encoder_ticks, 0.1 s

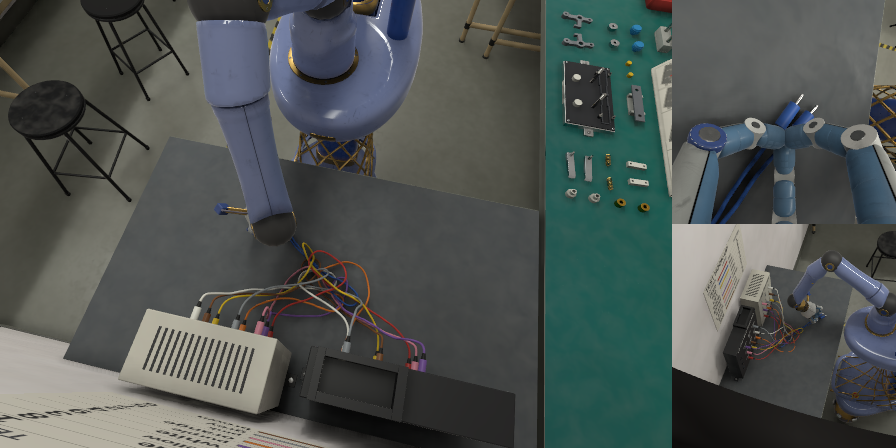R joints 10 53 16 105 144 -59 54, 396 -58 23, -44 -32 -84, -86 43 28, 0, tips 0 -7 134, 6 4 135, -7 4 134. Torso joints 575. Base. Camera 727 165 809, -39 -7 -92, -22 98 2
2160,2649,2231,3248,3688,1379,2667,0,0,-7,134,6,4,135,-7,4,134,575,0,0,2048

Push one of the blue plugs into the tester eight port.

2159,2645,2230,3257,3680,1384,2662,0,0,-5,131,3,2,131,-4,1,131,575,0,0,2048
